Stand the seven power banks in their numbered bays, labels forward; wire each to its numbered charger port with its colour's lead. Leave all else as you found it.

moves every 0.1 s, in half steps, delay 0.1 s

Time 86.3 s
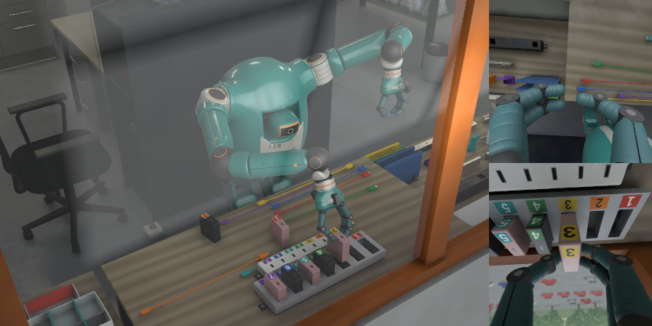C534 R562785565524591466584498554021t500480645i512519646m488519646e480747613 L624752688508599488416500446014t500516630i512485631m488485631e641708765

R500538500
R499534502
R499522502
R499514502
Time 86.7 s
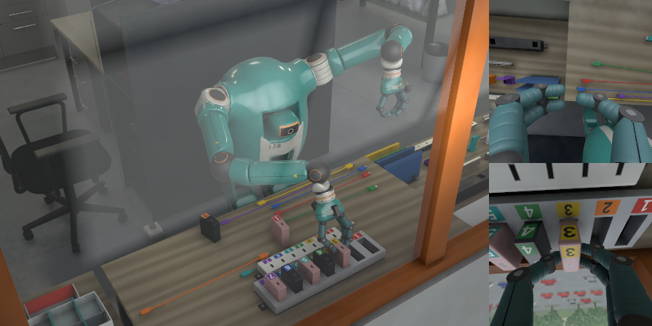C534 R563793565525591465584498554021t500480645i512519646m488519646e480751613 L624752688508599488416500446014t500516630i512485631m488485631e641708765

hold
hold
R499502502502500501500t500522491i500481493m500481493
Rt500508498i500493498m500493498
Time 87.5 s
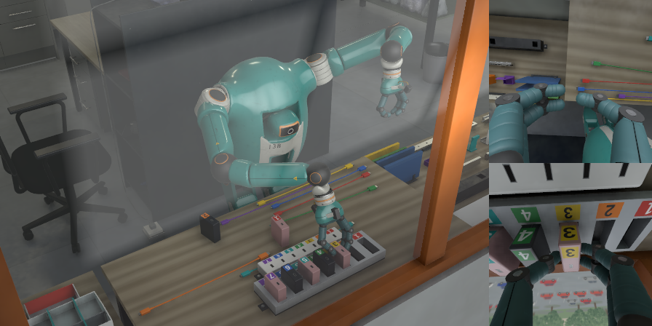C534 R563794565524591466584498554026t500478645i512521647m488521647e480751613 L624752688508599488416500446014t500516630i512485631m488485631e641708765

Rt500495500i500505500m500505500
hold
hold
hold
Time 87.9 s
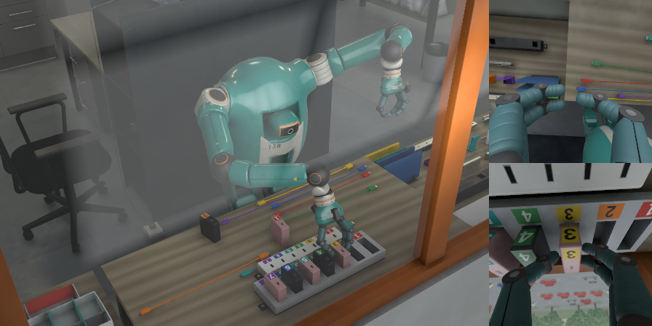C534 R562794565524591466584498554035t500473645i512526647m488526647e480751613 L624752688508599488416500446014t500516630i512485631m488485631e641708765

hold
hold
R502498501
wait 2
R501496498
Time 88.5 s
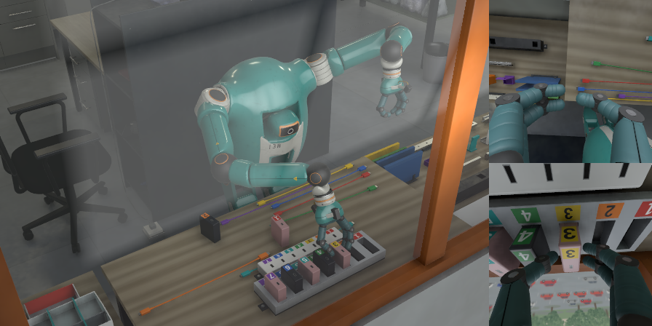C534 R563794565524591466584498554037t500472645i512526647m488526647e480751613 L624752688508599488416500446014t500516630i512485631m488485631e641708765

R501490498
R500476500
R495464502
R483458507502498501500
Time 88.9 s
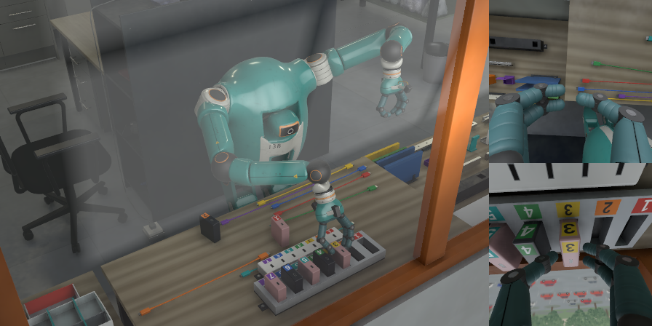C534 R563790565524591466584498554037t500472645i512526647m488526647e480750613 L624752688508599488416500446014t500516630i512485631m488485631e641708765

R466458514t500496500i500504500m500504500
R446466522503496504500
R427478528504496505500t500496500i500504500m500504500
R414488532506496505500
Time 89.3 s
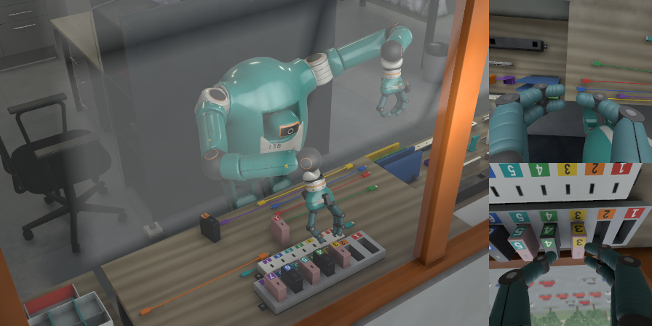C534 R551782569523592468583499556044t500469645i512530647m488530647e469746611 L624752688508599488416500446014t500516630i512485631m488485631e641708765

R403496536508494506500e406490504
R401502540508494506500
R401502540508494506500
R401504540508494506500
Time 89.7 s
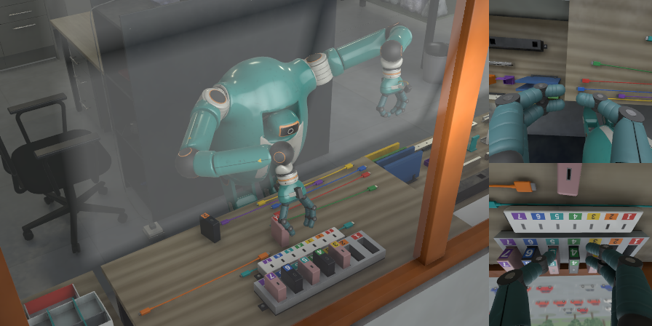C534 R529781578520594474580499560046t500468645i512531647m488531647e448745614 L624752688508599488416500446014t500516630i512485631m488485631e641708765

R400502539508494506500
R400502539508494506500
R401502540505494507500
R401502540507494508500
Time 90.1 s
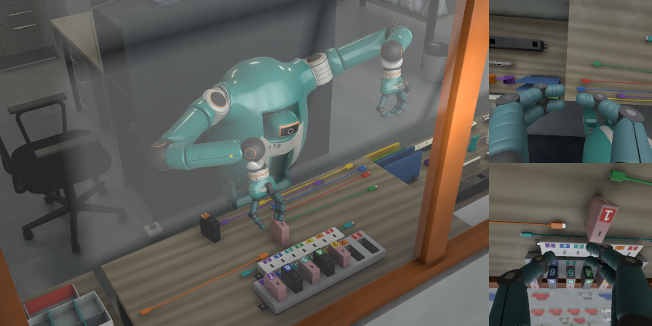C534 R510782586518596479578500563046t500468645i512531647m488531647e432741619 L624752688508599488416500446014t500516630i512485631m488485631e641708765

R402502538508494506500
R400502537508494506500
R401502540508494506500
R404500539506494505500
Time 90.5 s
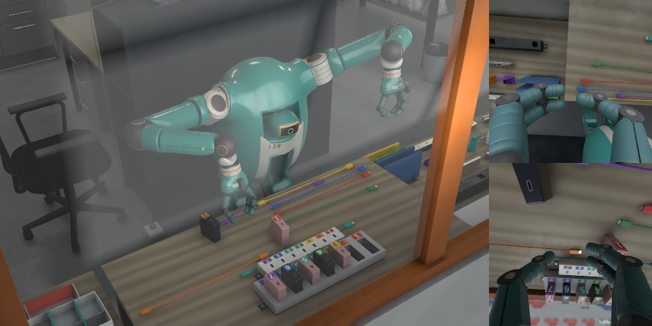C534 R485782596514598485575500567046t500468645i512531647m488531647e409724636 L624752688508599488416500446014t500516630i512485631m488485631e641708765

R408500536506494505500
R422500530506496505500e490402576
R436500524504496505500
R456500516
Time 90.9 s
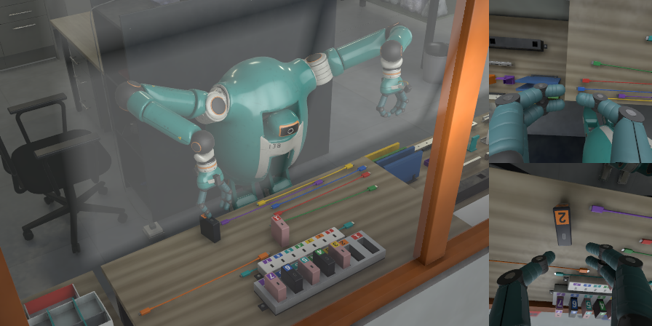C534 R469783602511599489572500569046t500468645i512531647m488531647e406705651 L624752688508599488416500446014t500516630i512485631m488485631e641708765

R473500509501500503500
hold
R497500501502500501500
hold
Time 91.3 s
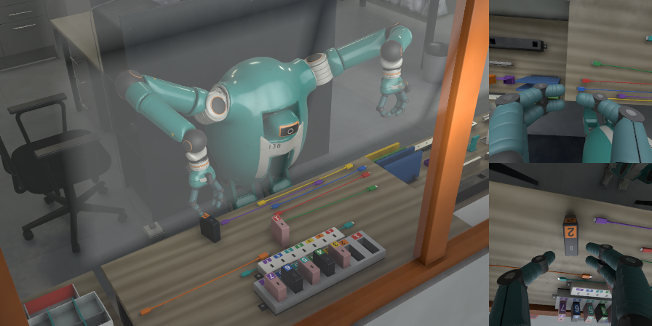C534 R464783604510599490572500569046t500468645i512531647m488531647e406699657 L624752688508599488416500446014t500516630i512485631m488485631e641708765

hold
R499510502t500501500i500499500m500499500
R499520502t500509499i500493499m500493499
R498532504t500503500i500497500m500496500
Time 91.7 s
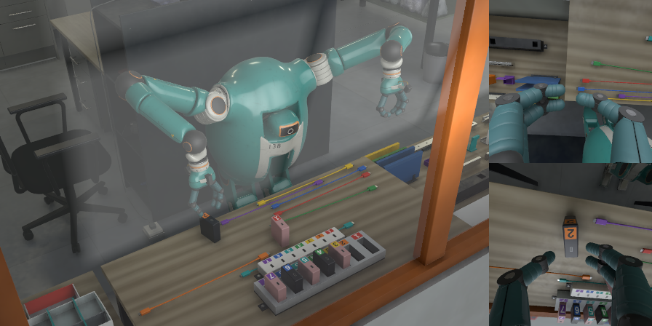C534 R464784604510599490572500570045t500468645i512531647m488531647e406699657 L624752688508599488416500446014t500516630i512485631m488485631e641708765

R497542505t500508499i500494499m500493499
R498542504t500499500i500500501m500500501
R499534502500502500500m500501500
R499522502t500497501
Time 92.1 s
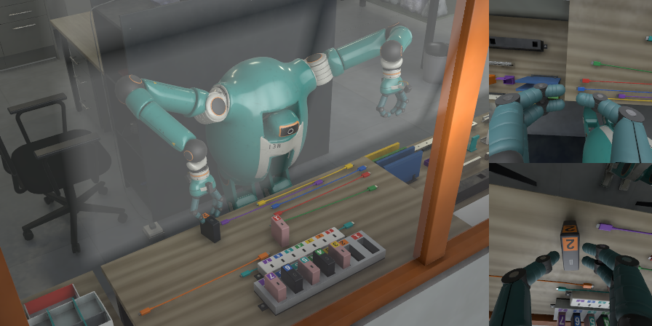C534 R463792605510599490572500569035t500474645i512526646m488526647e406702654 L624752688508599488416500446014t500516630i512485631m488485631e641708765

R500514500
R500506500
hold
Rt500504500i500495499m500496500
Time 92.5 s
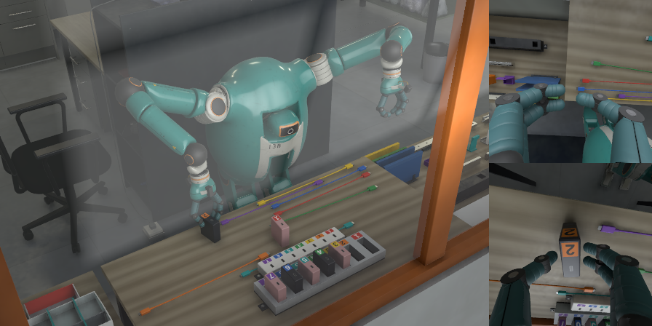C534 R463795605510599490572500569038t500472646i512527647m488527646e406703653 L624752688508599488416500446014t500516630i512485631m488485631e641708765

Rt500505500i500494499m500495500
Rt500505500i500494500
Rt500505500i500495500m500495500
Rt500505500i500495500m500495500
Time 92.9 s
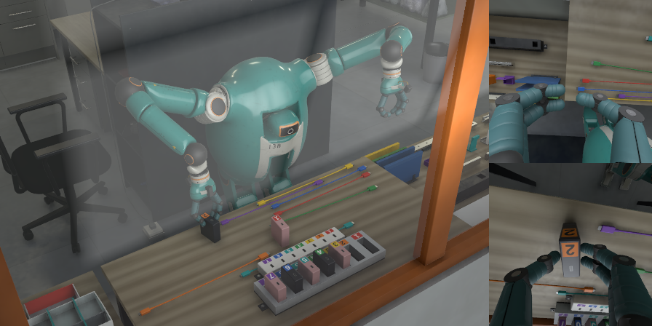C534 R463795605510599490572500569029t500476646i512522647m488523646e406703653 L624752688508599488416500446014t500516630i512485631m488485631e641708765

Rt500505500i500499500m500495500
Rt500505498i500496499m500497499
Rt500517493i500486495m500488495
Rt500527486i500477491m500479491
Rt500530484i500475489m500476490
hold
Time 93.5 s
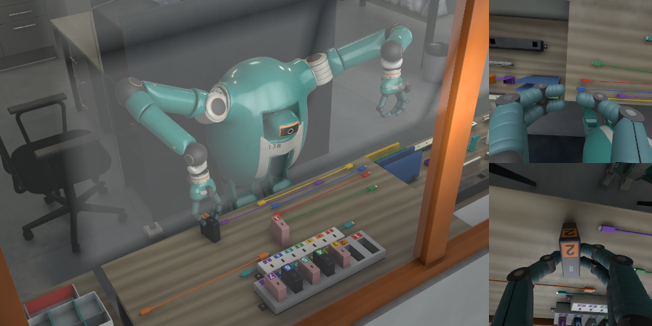C534 R463795605510599490572500569022t500480645i512520646m488520646e406703653 L624752688508599488416500446014t500516630i512485631m488485631e641708765

Ri500475489
Rm500476490
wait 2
R500490500
R500478500
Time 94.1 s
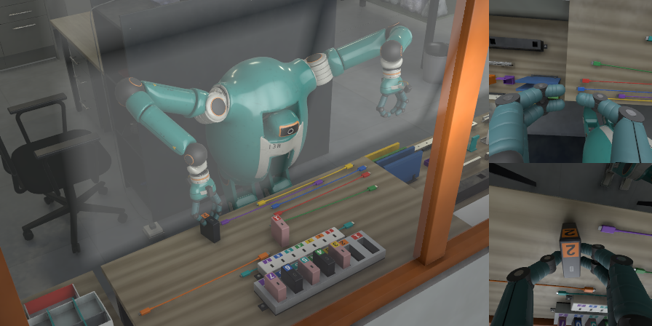C534 R463794605510599490573500569021t500481644i512520646m488520646e406703653 L624752688508599488416500446014t500516630i512485631m488485631e641708765

R500458500
R502442501
R506426501
R515420501
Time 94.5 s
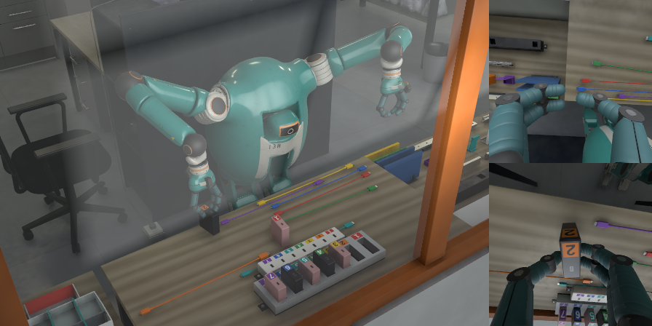C534 R464785605510599490573500569021t500481644i512520646m488520646e406699656 L624752688508599488416500446014t500516630i512485631m488485631e641708765

R530430498500502500500
R549446496
R567470496500504500500
R577486494500506500500
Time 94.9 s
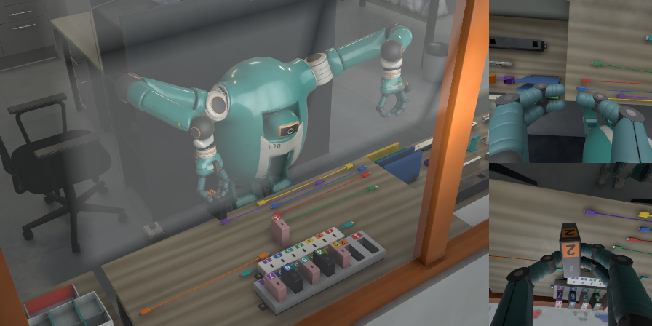C534 R472771605509599490573500568021t500481644i512520646m488520646e406701655 L624752688508599488416500446014t500516630i512485631m488485631e641708765

R587496493501506498500e536644381
R598500489501506498500e571628383 Le502500501
R606500491500506500500e596594399
R608500495499506502500
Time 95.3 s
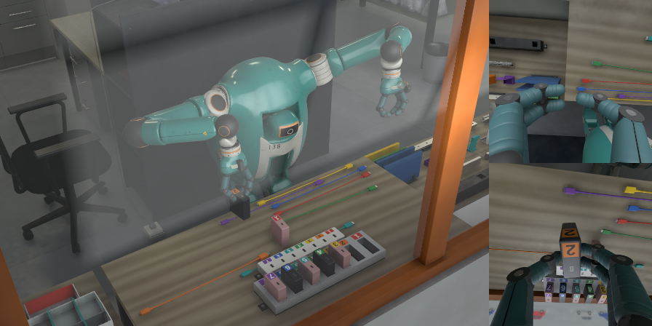C534 R495770603509599490577500564021t500481644i512520646m488520646e420732626 L624752687508599488416500446014t500516630i512485631m488485631e641708765

R606500495500506500500e603530438
R606504495e598506453
R602500494500504500500e595490463
R603498492498506499500e598494471
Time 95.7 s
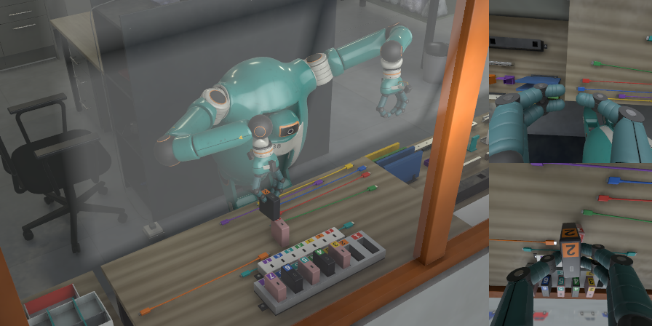C534 R515771601508599490579500562021t500481644i512520646m488520646e437736617 L624752688508599488416500446014t500516630i512485631m488485631e641708765

R604502495501506498500e599498478
R604498495499506497500e597484486
R602502494498506499500e596486493
R598500492500504500500
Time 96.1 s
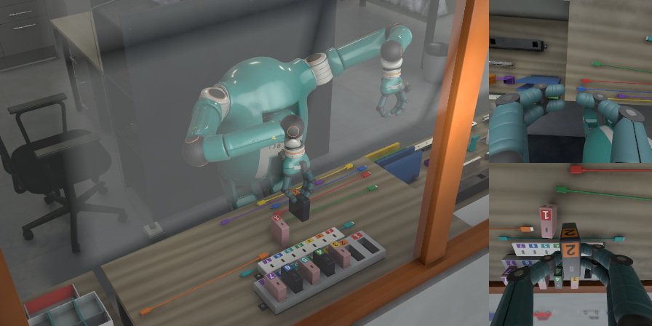C534 R541771600507599489582500557021t500481644i512520646m488520646e465733611 L624752688508599488416500446014t500516630i512485631m488485631e641707765

R586498494501504498500
R572500496499504497500
R551500497
R530498499498502499500
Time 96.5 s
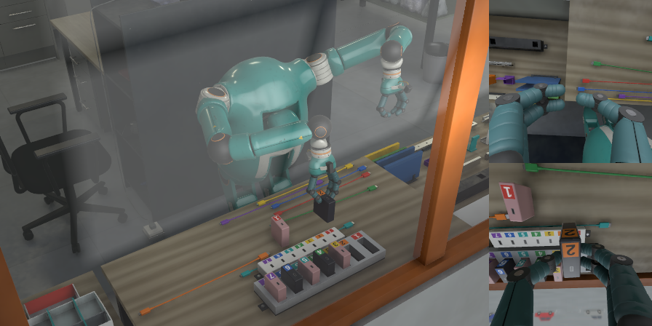C534 R557771598507599489584500555021t500481644i512520646m488520646e481733613 L624752688508599488416500446014t500516630i512485631m488485631e641707765

R514498498
hold
hold
hold
Rt500528486i500474489
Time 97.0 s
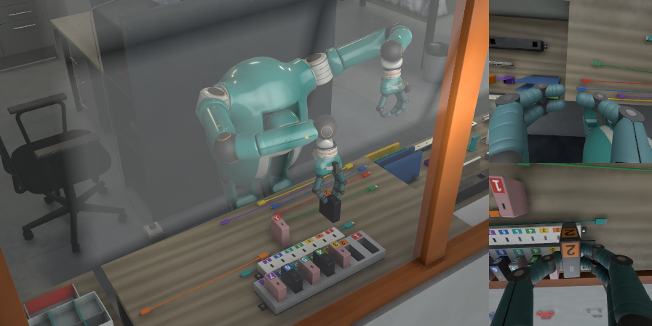C534 R559771598507599488584500554021t500481645i512520646m488520646e483733613 L624752688508599488416500446014t500516630i512485631m488485631e641707765

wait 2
B502500500
B512500500
B527501500
B540501500
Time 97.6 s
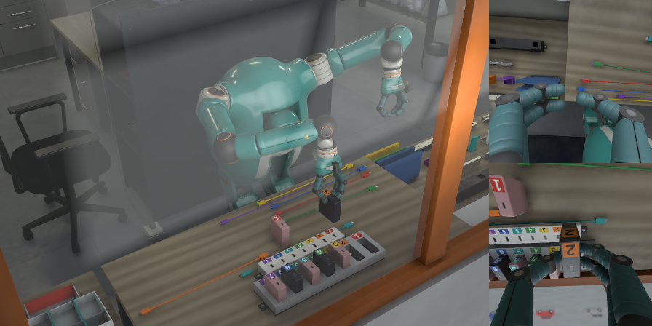C534 R559771598508599488584500554021t500481645i512520646m488520646e484733611 L625752687508599487416500446014t500516630i512485631m488485631e642707763

B542501500
R502502496502500501500 B535501501
B519500501
hold
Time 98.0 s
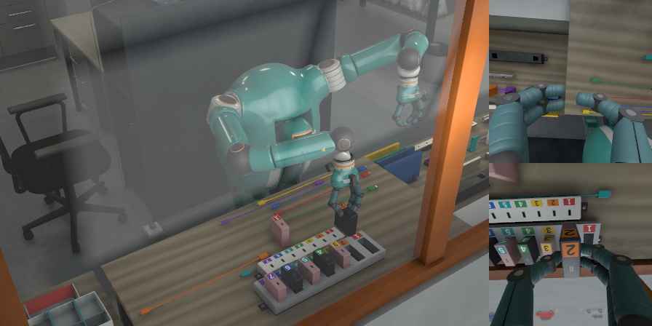C534 R571772581507599489584500555021t500481645i512520646m488520646e494733596 L636753670508599488416500446014t500516630i512485631m488485631e652707748

hold
R498496504
hold
hold
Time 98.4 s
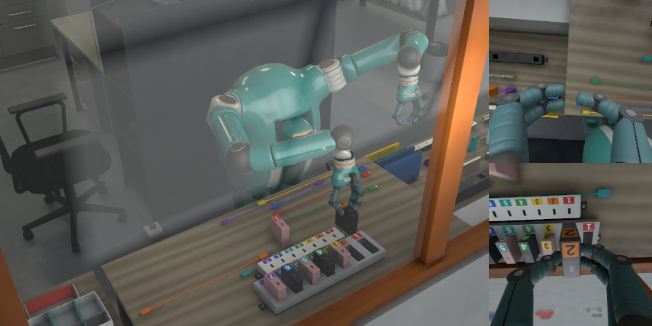C534 R570771582507599489584500555021t500481645i512520646m488520646e494733597 L635752672508599487416500446014t500516630i512485631m488485631e652707749

hold
hold
R499498502 L499500502
hold
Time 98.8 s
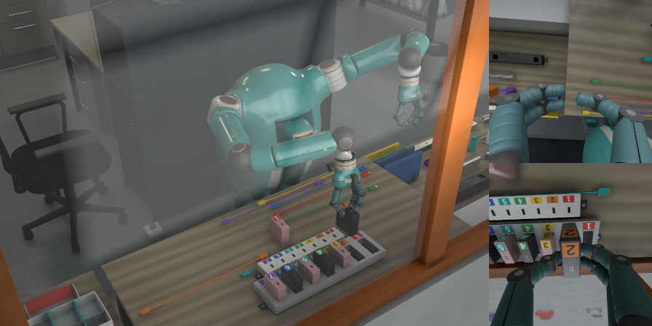C534 R570771582507599489584500555021t500481645i512520646m488520646e494733597 L635752672508599488416500446014t500516630i512485631m488485631e652707749

hold
hold
hold
R504506493
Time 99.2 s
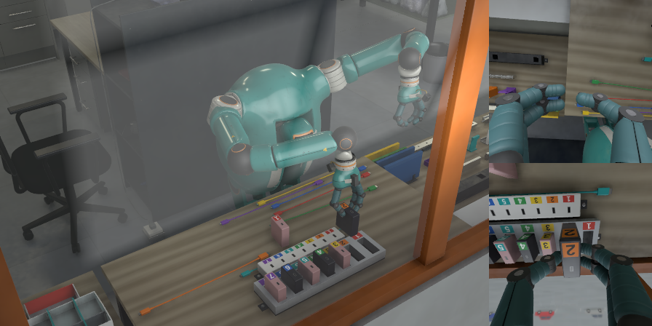C534 R570771582507599489584500555021t500481645i512520646m488520646e494733596 L635752671508599488416500446014t500516630i512485631m488485631e652707749

R509518482
R514534469499500497500
R517544462500502496500
R516548463
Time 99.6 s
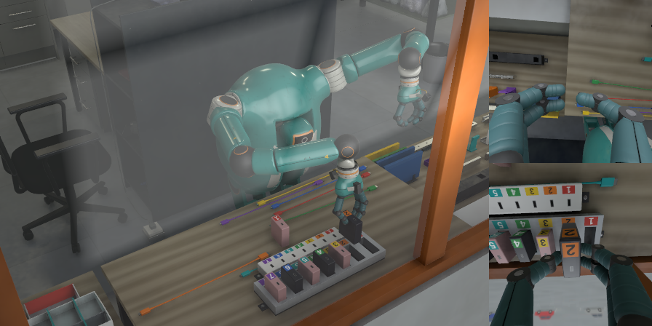C534 R573778576509599489584499554021t500481645i512520646m488520646e496736597 L635752671508599488416500446014t500516630i512485631m488485631e652707749

R512550472499500497500
R506546485
R503542495
R501536498
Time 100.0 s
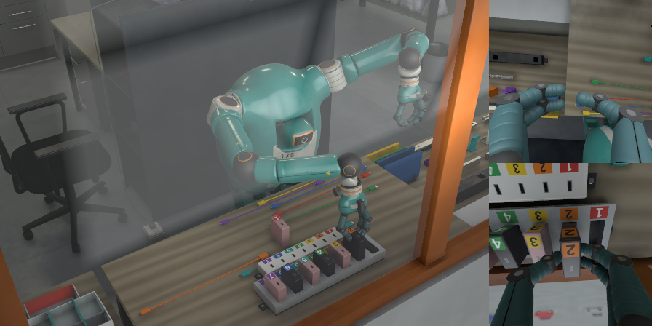C534 R575788572510599489584498554021t500481645i512520646m488520646e498740597 L635752671508599488416500446014t500516630i512485631m488485631e652707749

R500534500
R500524500
R500514500
hold
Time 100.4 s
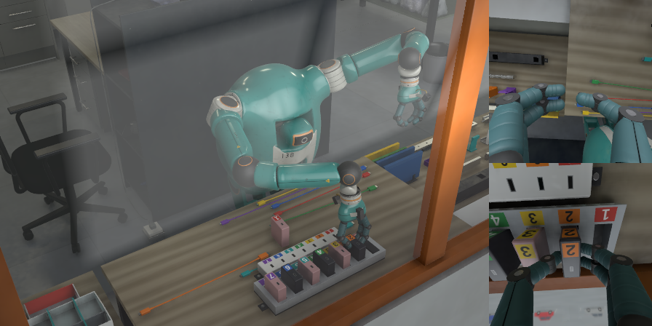C534 R575794572510599488584498554021t500481645i512520646m488520646e497744597 L635752671508599488416500446014t500516630i512485631m488485631e652707749

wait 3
R500508500t500515495i500486496m500487496
Rt500499500i500499500m500499500
Rt500499500i500501500m500501500
Rt500498500i500503500m500503500
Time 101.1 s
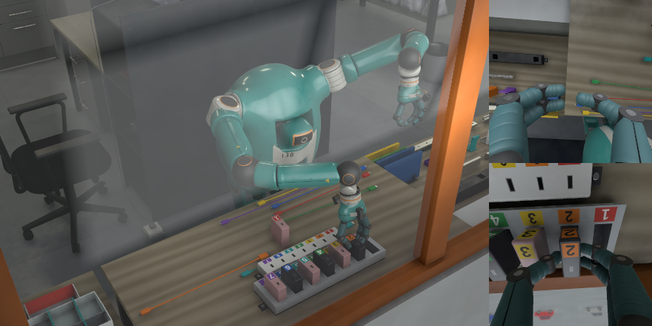C534 R575794572510599488584498554025t500479645i512521647m488521646e497745597 L635752672508599488416500446014t500516630i512485631m488485631e652707749

Rt500497500i500504500m500504500
Rt500495500i500505500m500505500
Rt500495500
hold
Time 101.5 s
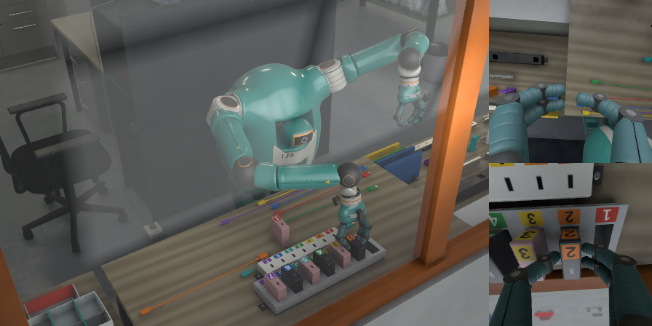C534 R575795572510599488584498554033t500475645i512525647m488525646e497745597 L635752671508599488416500446014t500516630i512485631m488485631e652707749

hold
R500500500t500499501
Rt500499501
R500498500
Rt500499500
R500498500
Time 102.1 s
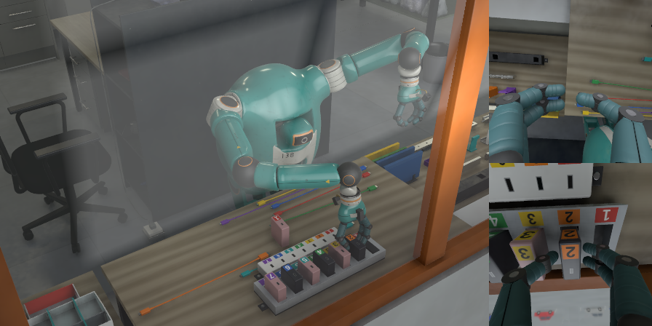C534 R575795572510599488584498554037t500473646i512526647m488526646e497745597 L635752671508599488416500446014t500516630i512485631m488485631e652707749

R500494500
R500490500
R498482499
R497470501
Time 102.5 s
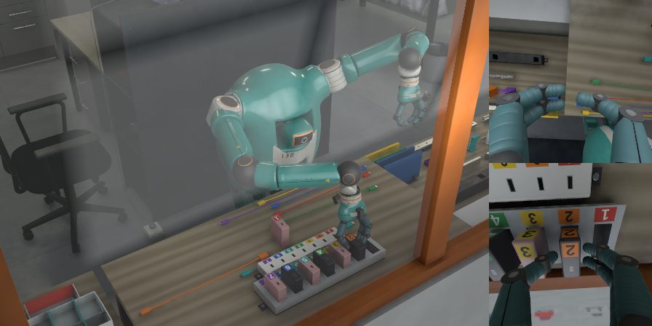C534 R575794572510599488584498554037t500472646i512526647m488526646e497744597 L635752671508599488416500446014t500516630i512485631m488485631e652707749

R488460505
R473456513498502499500
R452462523496502498500t500496500i500505500m500505500e446480488
R434474532496504498500
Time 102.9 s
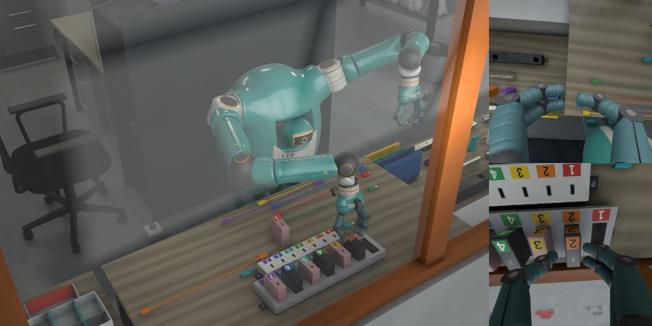C534 R572786573510599488584498554037t500472646i512526647m488526646e494741596 L635752671508599488416500446014t500516630i512485631m488485631e652707749

R419488539496504498500i500504500m500504500
R408496543495504497500
R403502545494504499500
R402504546494504499500
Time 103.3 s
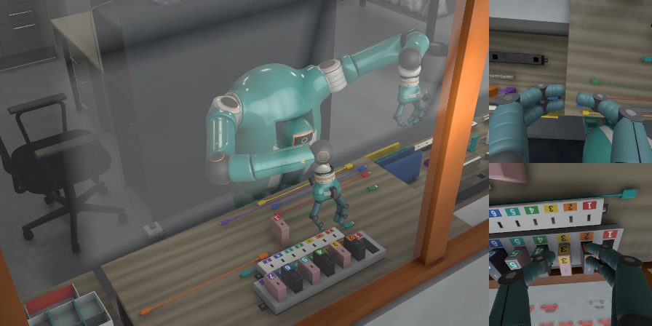C534 R555782581512598483586498551046t500468646i512531647m488531647e475739595 L635752671508599488416500446014t500516630i512485631m488485631e652708749

R403506549496506500500
R404506547496506498500
R414504541496504498500e408474531
R429502533496502500500
